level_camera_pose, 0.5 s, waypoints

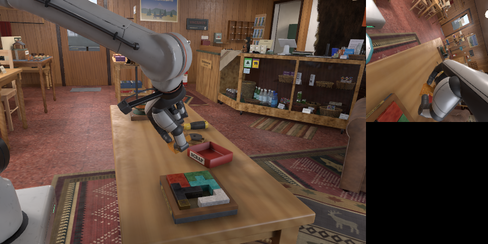R -11 286 672, 39 91 15, -45 4 89, 20, tips 24 38 155, 25 95 157, 9 64 90, -15 61 80, -32 60 72. Base. Camera 361, 1 31 95, 100 -3 0
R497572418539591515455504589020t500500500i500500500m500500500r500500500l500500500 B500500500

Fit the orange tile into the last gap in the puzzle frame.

R506572384514599499468505595005t502519492i502483492r501500500l501500500
